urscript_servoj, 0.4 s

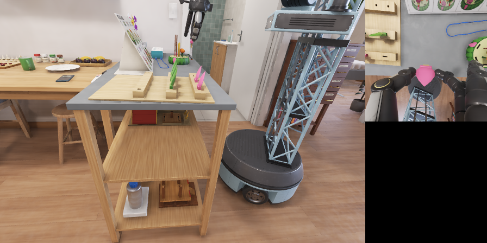R joints -51 27 -28 128 32 22 65, 534 244 1038, 13 6 -99, 40 -92 0, 44, tips 0 -37 176, 30 107 171, 0 31 178, -30 100 174. Torso joints 625. Base. Camera 262 1193 1072, 27 -83 -48, -94 -33 5
servoj([-0.8973, 0.4681, -0.4829, 2.2415, 0.5556, 0.3909, 1.1305])
rq_move(181)
set_thumb([0.000, -0.037, 0.176])
set_index([0.030, 0.107, 0.171])
set_middle([0.000, 0.031, 0.178])
set_ring([-0.030, 0.100, 0.174])
set_torso([0.625])
set_base([0.000, 0.000, 0.0000])

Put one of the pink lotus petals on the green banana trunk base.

servoj([-0.6154, 0.4657, -0.4227, 2.2366, 0.5664, 0.3917, 0.8763])
rq_move(206)
set_thumb([0.000, -0.024, 0.173])
set_index([0.030, 0.108, 0.170])
set_middle([0.000, 0.015, 0.173])
set_ring([-0.030, 0.094, 0.177])
set_base([0.000, 0.000, -0.0002])
